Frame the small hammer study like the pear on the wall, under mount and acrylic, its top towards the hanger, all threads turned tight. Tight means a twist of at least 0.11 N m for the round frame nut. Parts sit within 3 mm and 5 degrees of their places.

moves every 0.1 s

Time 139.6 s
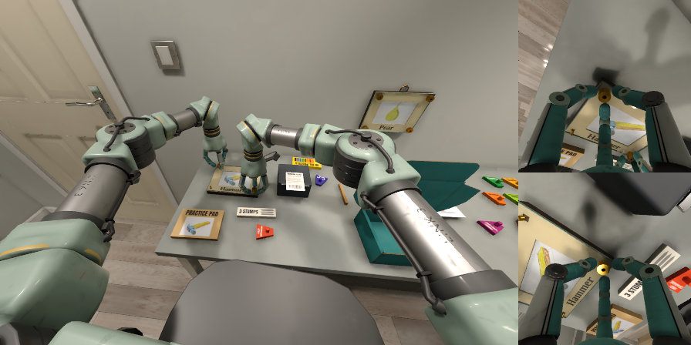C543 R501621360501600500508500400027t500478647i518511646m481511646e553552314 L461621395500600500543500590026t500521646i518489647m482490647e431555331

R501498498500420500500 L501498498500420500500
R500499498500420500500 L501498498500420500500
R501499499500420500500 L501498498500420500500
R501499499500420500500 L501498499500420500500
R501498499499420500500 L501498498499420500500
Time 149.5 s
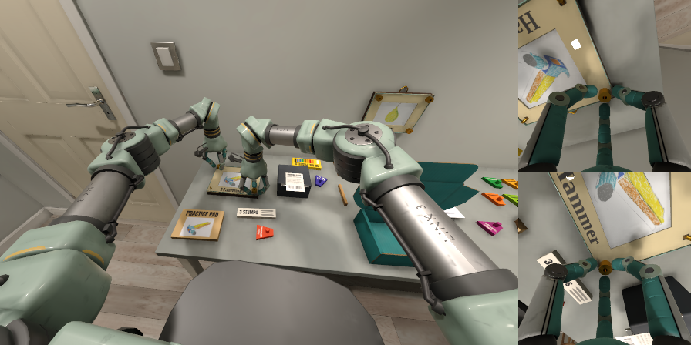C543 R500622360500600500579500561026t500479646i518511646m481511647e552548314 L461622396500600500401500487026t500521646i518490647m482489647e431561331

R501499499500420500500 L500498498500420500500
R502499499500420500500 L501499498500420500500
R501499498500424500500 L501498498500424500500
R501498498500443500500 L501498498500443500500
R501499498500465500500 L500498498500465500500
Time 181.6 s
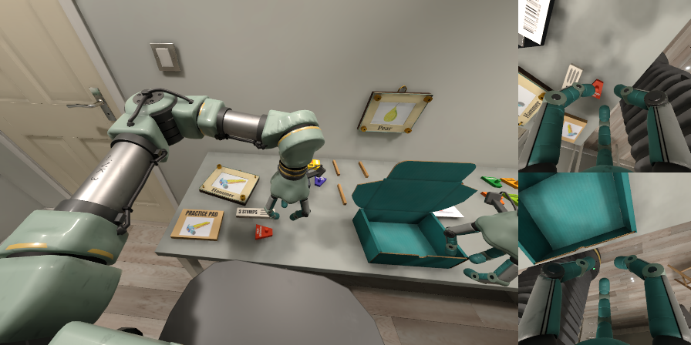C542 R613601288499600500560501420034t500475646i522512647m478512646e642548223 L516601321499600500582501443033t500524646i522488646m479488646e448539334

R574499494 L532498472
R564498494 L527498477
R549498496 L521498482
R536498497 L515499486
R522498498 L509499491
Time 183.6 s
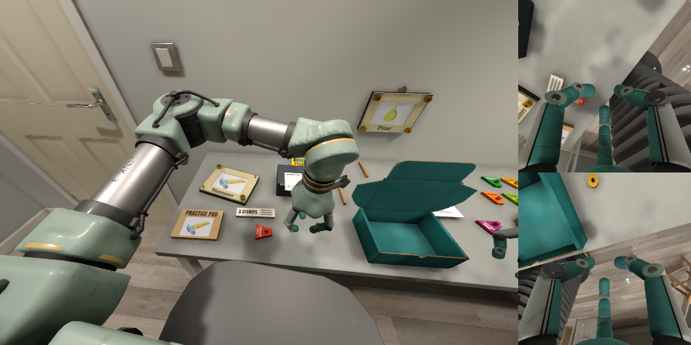C542 R639601286500600500561500421034t500475646i522512647m478512646e642553216 L527601311500600500582500443033t500524646i522488646m479488646e461539332

B500495500
R499498499 B500489501
B500482502
B499475502
B499468502
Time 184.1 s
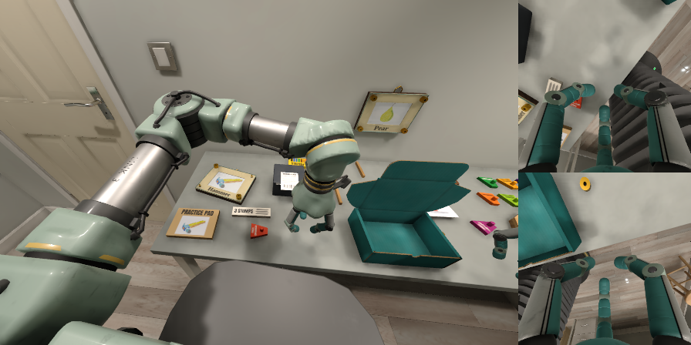C542 R642604282500600500561500421034t500475646i522512647m478512646e646556212 L531604307500600500582500443033t500524646i522488646m479488646e464542328

L500499499 B499461503
B499456504
B499451504
B499446504
B499442505
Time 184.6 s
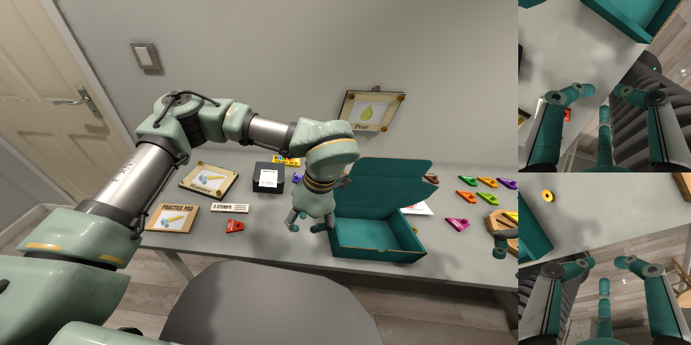C542 R640601287500600500563500422034t500475646i522512647m478512646e647552217 L527601311500600500583500444033t500524646i522488646m479488646e463539330

B499438505
B499435505
B499432505
B499431506
B499431506
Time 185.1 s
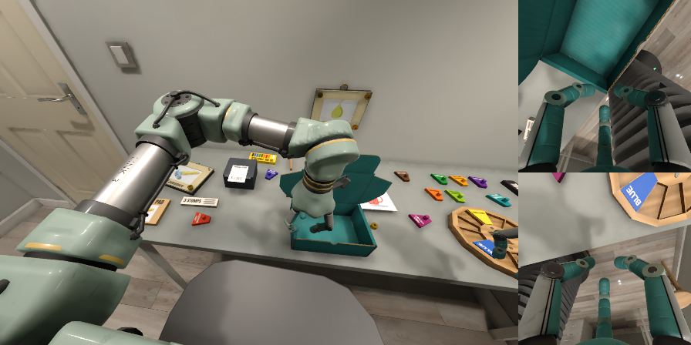C542 R644601285500600500562500421034t500475646i522512647m478512646e647553216 L532601310500600500582500443033t500524646i522488646m479488646e465539331

B499431506
B498431506
B498432505
B499435505
B499438505
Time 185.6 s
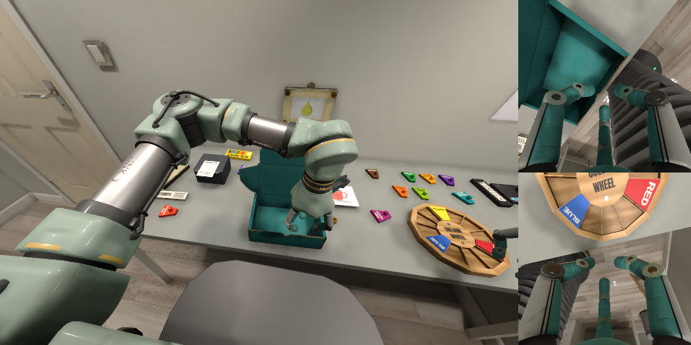C542 R644602285500600500562500422034t500475646i522512647m478512646e648553215 L532601308500600500583500444033t500524646i522488646m479488646e464540329

B499441505
B499445504
B499450504
B499455504
B499460504
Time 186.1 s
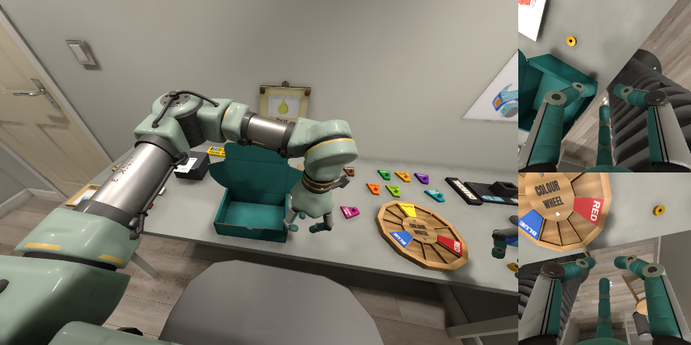C542 R643600285500600500561500421034t500475646i522512647m478512646e645551215 L531600311500600500582500442033t500524646i522488646m479488646e463538332

B500466503
B499473502
B499480501
B499488501
B500494501
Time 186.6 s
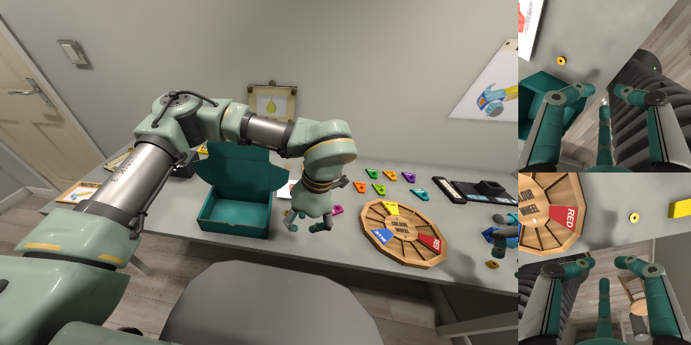C543 R639601286500600500561500421034t500475646i522512647m478512646e643552216 L528601311500600500582500443033t500524646i522488646m479488646e460539332

hold
hold
hold
hold
R504500500 L501501502501500501500
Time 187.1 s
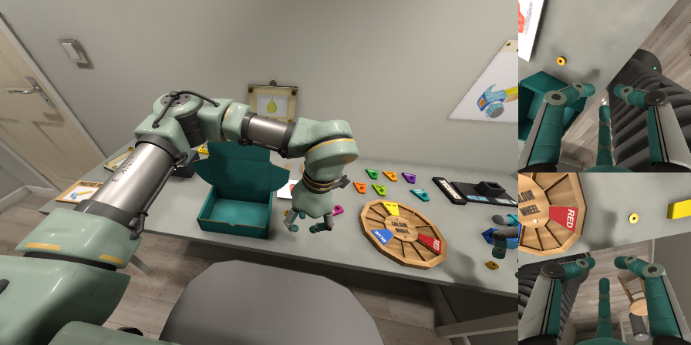C542 R645602284500600500562500421034t500475646i522512647m478512646e649553215 L534602309500600500582500443033t500524646i522488646m479488646e467540330

R507501502 L501503506502500502500
R512503505 L502506513504500504500
R517505508 L504509518506500506500
R524507510 L505513523507501508500
R529509511 L506516527508501509500
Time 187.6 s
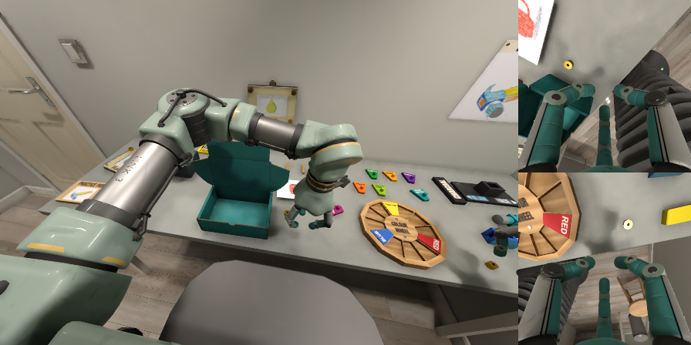C542 R650604287500600500562500421034t500475646i522512647m478512646e649553217 L535605314495600505582507443033t500524646i522488646m479488646e470539329

R534513513 L503519531508501509500
R535517514 L500520532508500508500
R531521513 L496520532506500506500
R526524510 L493520529505500505500
R519524507 L491519527
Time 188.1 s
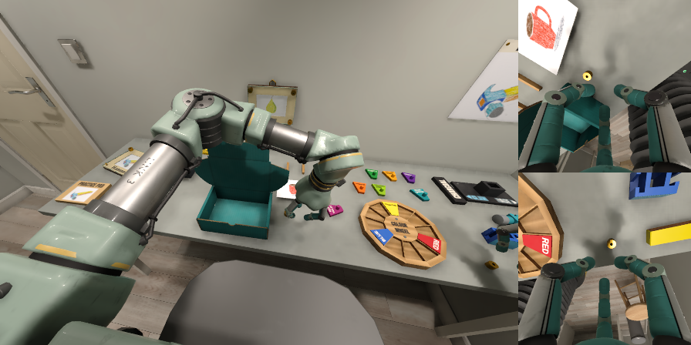C543 R657610293500600500561500421034t500475646i522512647m478512646e643550224 L529611328485598514580520444033t500524646i522488646m479488646e470538330

R514523504 L491517523503500502500
R509519503 L492513519
R506514502 L493510515502500501500
R503508501
hold
